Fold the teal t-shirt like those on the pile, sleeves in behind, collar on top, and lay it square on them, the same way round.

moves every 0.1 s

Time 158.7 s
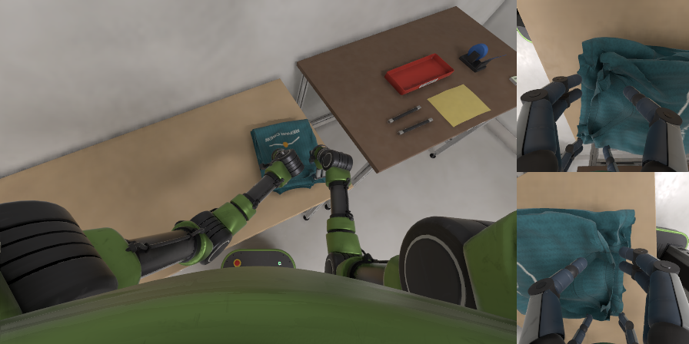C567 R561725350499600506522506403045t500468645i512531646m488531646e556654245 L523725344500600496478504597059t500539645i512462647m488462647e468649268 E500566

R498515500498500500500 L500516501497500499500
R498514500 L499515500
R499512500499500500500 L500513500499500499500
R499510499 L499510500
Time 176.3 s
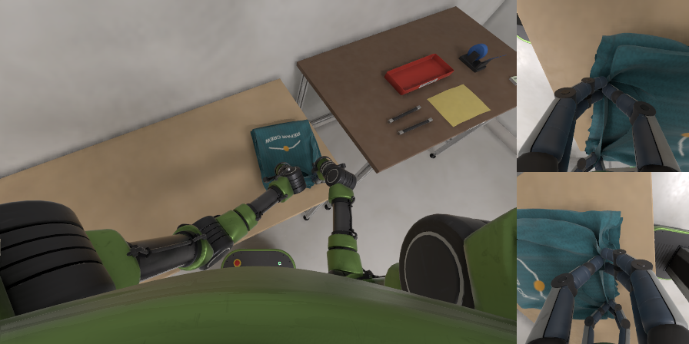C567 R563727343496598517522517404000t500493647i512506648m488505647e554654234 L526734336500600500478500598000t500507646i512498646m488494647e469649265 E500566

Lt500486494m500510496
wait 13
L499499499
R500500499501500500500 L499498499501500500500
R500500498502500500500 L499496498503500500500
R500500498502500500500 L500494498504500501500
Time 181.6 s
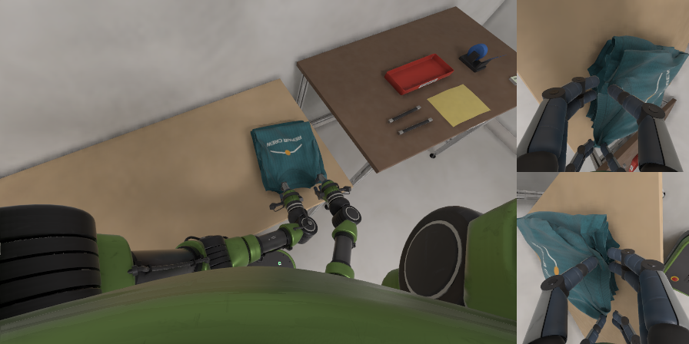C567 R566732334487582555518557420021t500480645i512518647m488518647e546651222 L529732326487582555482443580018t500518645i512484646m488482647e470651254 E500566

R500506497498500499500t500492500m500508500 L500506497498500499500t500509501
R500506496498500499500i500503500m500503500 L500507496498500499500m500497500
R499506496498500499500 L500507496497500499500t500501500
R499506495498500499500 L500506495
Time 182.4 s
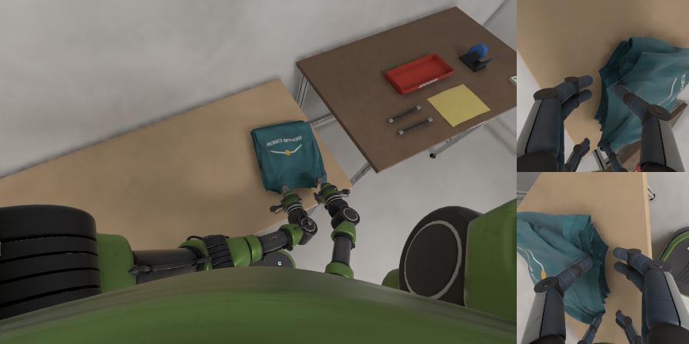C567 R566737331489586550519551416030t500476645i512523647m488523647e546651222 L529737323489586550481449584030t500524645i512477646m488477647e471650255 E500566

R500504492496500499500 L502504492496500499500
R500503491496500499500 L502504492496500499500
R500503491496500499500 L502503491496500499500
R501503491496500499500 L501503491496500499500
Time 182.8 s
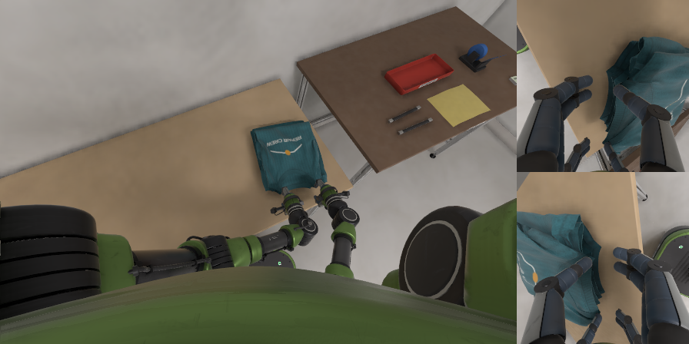C567 R566738328490588546520547414030t500476645i512523647m488523647e546651221 L530738320489588546480453586030t500524645i512477646m488477647e471650254 E500566

R501503490496500499500 L501502490496500499500
R501502490495500499500 L501502490495500499500
R501502489495500499500 L501502489495500499500
R502501489495500499500 L501502489495500499500
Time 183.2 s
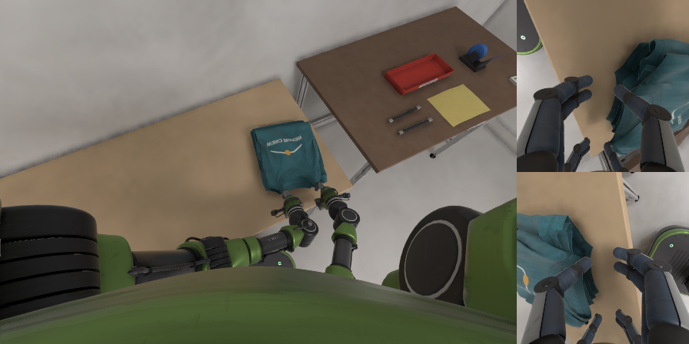C567 R567739325490591541520542411030t500476645i512523647m488523647e545651220 L531739316490591541480458589030t500524645i512477646m488477647e470651254 E500566

R502501489496500499500 L501501489496500499500
R503500491496500499500 L501500490497500499500
R502499492497500499500 L500499491497500499500
R503495493497500499500 L498496492497500499500
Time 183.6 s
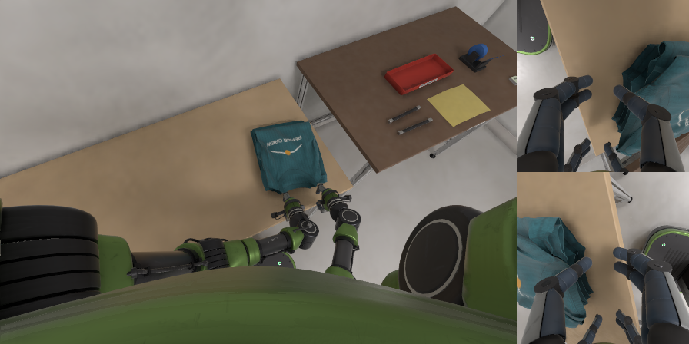C567 R568739322491593536521537410030t500476645i512523647m488523647e543650219 L531739313491593537479462590030t500524645i512477646m488477647e469651253 E500566

R505491493 L497492492497500499500
R507487494498500499500 L495487492
R508483495 L495483492498500499500
R508480497498500500500 L494480493
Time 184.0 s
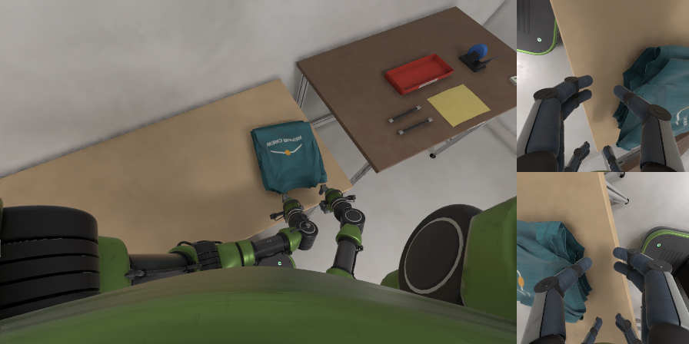C567 R571735320492594534521535409030t500476645i512523647m488523647e541649218 L530735311492594534479465591030t500524645i512477646m488477647e464652251 E500566

R508478499 L494478495
R507477501 L494477497
R506476503 L494476501
R505474507 L493475505
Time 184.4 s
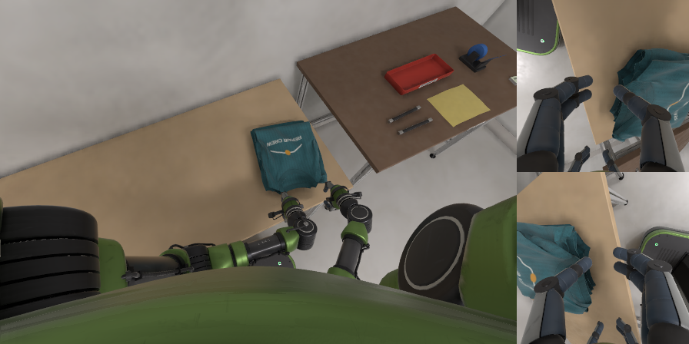C567 R573727321492594533521534408030t500476645i512523647m488523647e539649217 L528727310493594534479466592030t500524645i512477646m488477647e459653249 E500566

R503473510 L493474508
R502473513 L493474511
R501475514 L493475512
R501477514 L494477512
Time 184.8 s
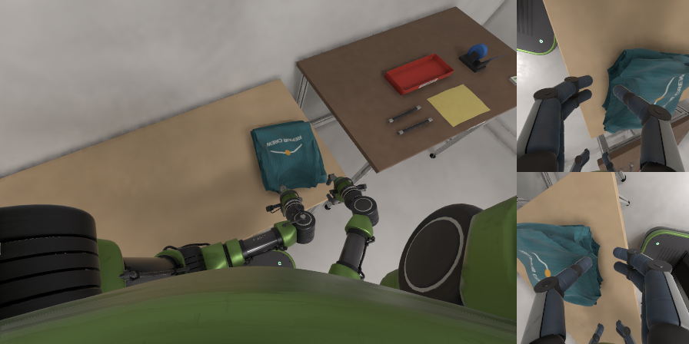C567 R574718325492594533521534408030t500476645i512523647m488523647e541649218 L526718314493594534479466592030t500524645i512477646m488477647e455654249 E500566

R500480513 L494480511
R500483511 L495484509
R499488507 L496488507
R499492504 L497492504
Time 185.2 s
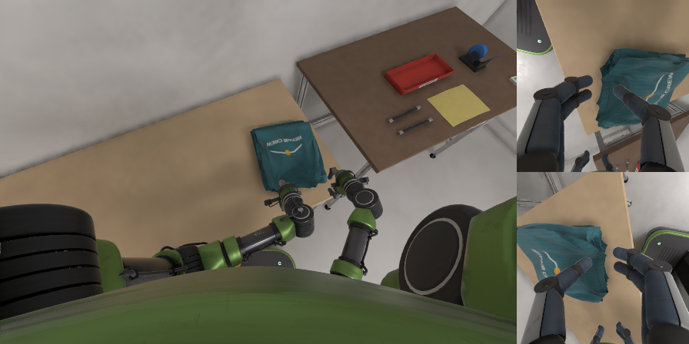C567 R574713329492594533521534408030t500476645i512523647m488523647e543650219 L524713317492594534479466592030t500524645i512477646m488477647e454654249 E500566

R499496501
hold
hold
R499497502t500496500i500505500m500504500 L499497502t500504500i500496500m500496500
R498495506t500493500i500508500m500508500 L498495506t500508500i500492500m500493500
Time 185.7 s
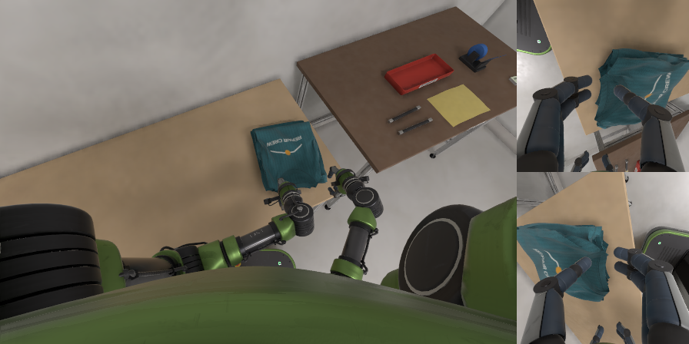C567 R574712330492594533521534408035t500473645i512525647m488525647e543650219 L524712318492594534479465591034t500526645i512475647m488475647e454654249 E500566

R497492511m500507500 L497492512
R495490516501500500500 L496490517t500504500
R494487521 L495488522501500500500
R493485526502500500500 L493485527
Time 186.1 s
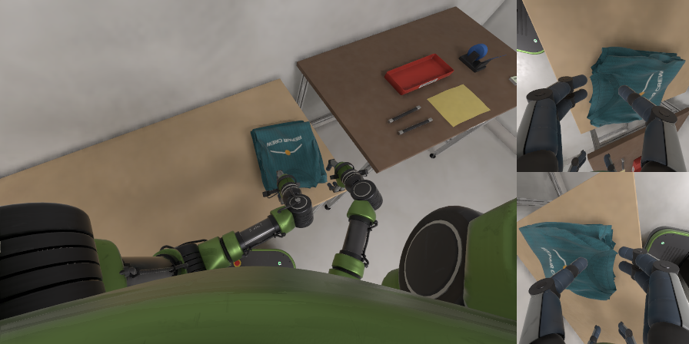C567 R573708336492594534521535409045t500469645i512531647m488531647e546651222 L523708325492594534479465591044t500531645i512470647m488470647e454654250 E500566

R492483531 L492483533502500501500
R491482535502500500500 L491482538
R490482539502500500500 L490482541502500501500
R489482541 L489483543502500500500
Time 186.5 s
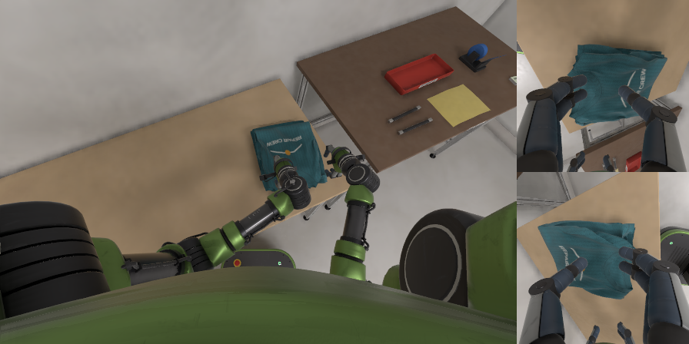C567 R570702348492593536521537409045t500469645i512531647m488531647e551653229 L520702338491593535479464591045t500531645i512469647m488470647e457653253 E500566

R488483544502500501500 L489483546503500500500
R488482547502500501500 L488483549
R487483549502500501500 L488483551503500500500
R487483551502500500500 L487484553
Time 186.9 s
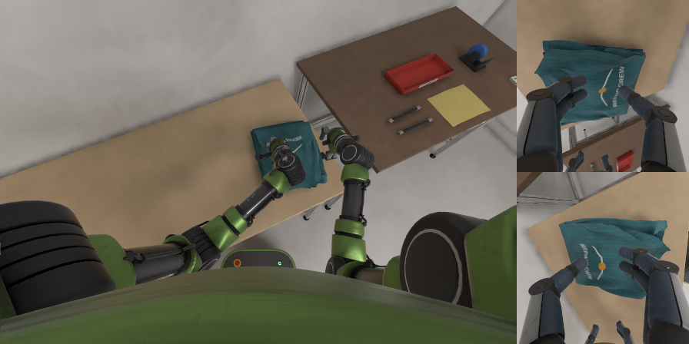C567 R566697365491592537521538410045t500469645i512531647m488531647e555654242 L516697355492592538480462590045t500531645i512469647m488470647e461652259 E500566

R486486551502500500500 L487486553502500501500
R487489551502500500500 L487489553502500501500
R487492549502500501500 L487493551
R487495548 L487496550502500500500
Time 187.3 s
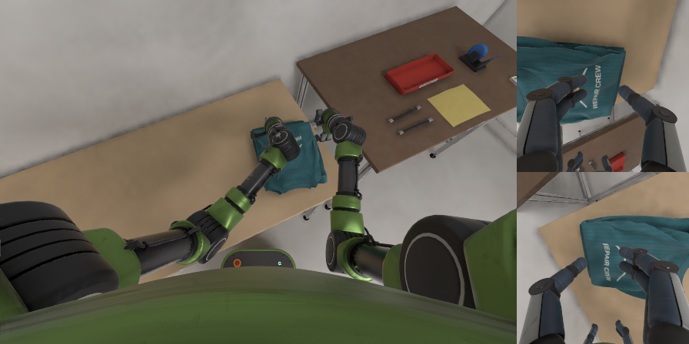C567 R562694383491592539520540411045t500469645i512531647m488531647e558653258 L512694374491592539480460589045t500531645i512469647m488470647e466649268 E500566

R488497546502500500500 L487498548502500500500
R488498544 L488498546502500500500
R489499541 L489498542502500500500
R489498537501500500500 L490498538
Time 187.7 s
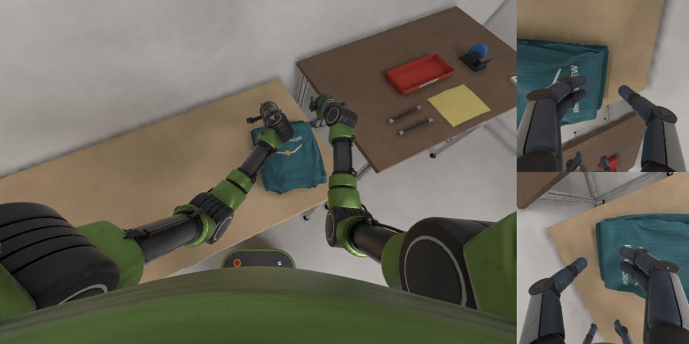C567 R558694399491591540521541411045t500469645i512531647m488531647e559650272 L509693390490591540480459589045t500531645i512469647m488470647e469645279 E500566

R491498531 L491499532
R493498526 L493499526
R494498519501500500500 L494499520
R495498514 L496498514
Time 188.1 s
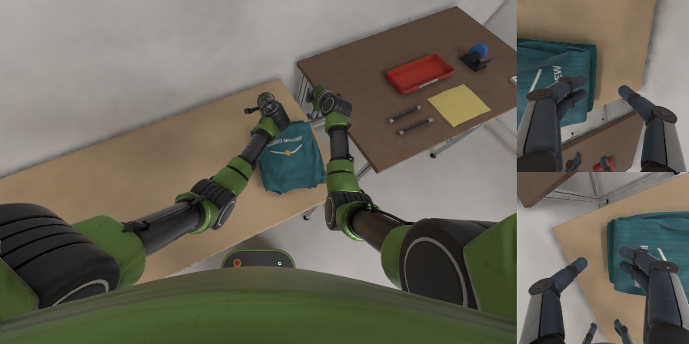C567 R556693408491591541520542411045t500469645i512531647m488531647e559646282 L507694399490591541480458589045t500531645i512469647m488470647e471640286 E500566

R497499507 L496499508
hold
hold
hold
hold
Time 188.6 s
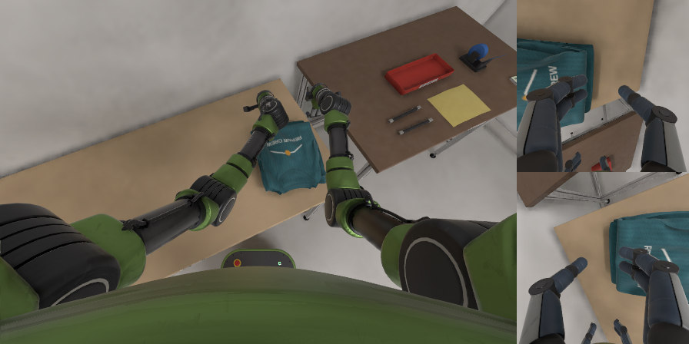C567 R556693409491591541520542412045t500469645i512531647m488531647e559645284 L506693401490591541480458588045t500531645i512469647m488470647e471639288 E500566

R499503499e500503502 L500503498e501503501
R499509499e500510502 L500509498e501510501
R499518499e500518502 L499518499e501518501
R499525499e500523502 L499525499e501523502
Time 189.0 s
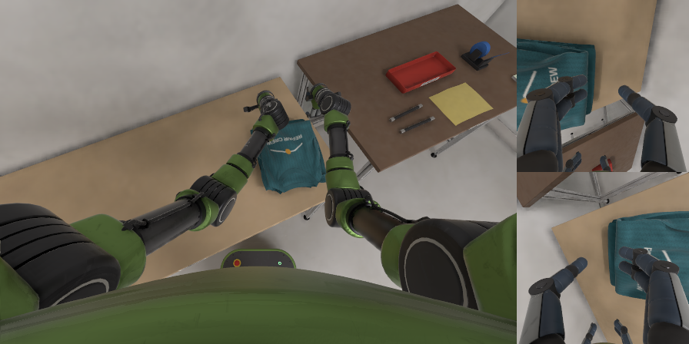C567 R556694409491591541520542412045t500469645i512531647m488531647e559644284 L506694401490591541480458588045t500531645i512469647m488470647e472638288 E500566

R499532499e500525502 L499532499e501524503
R499530499e500525502 L499530499e501525502
R499527499e500525502 L499527499e501525502
R500525499e500525502 L499525499e501525502
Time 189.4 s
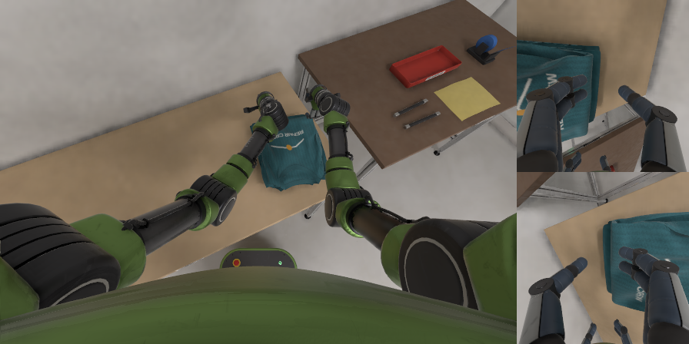C567 R556695409491591541520542412045t500469645i512531647m488531647e559644284 L506695401490591541480458588045t500531645i512469647m488470647e472638288 E500566

R500525499e500525502 L499526498e501525502
R500525499e500525502 L499526498e501525502
R499524499e500525502 L499525499e501525502
R499524499e500525502 L500525499e501525502
